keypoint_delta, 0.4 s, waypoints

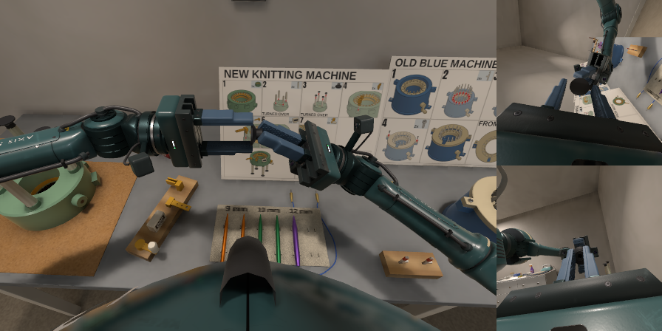R 29 251 284, -86 -50 0, 0 -1 100, 16. L -5 251 284, 100 0 0, 0 100 -1, 47. Base. Head 0 49. Camera 552, 0 75 66, 100 0 0

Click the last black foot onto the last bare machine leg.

R499500500501501507501501492 L511500500500500500500500500 B500500500
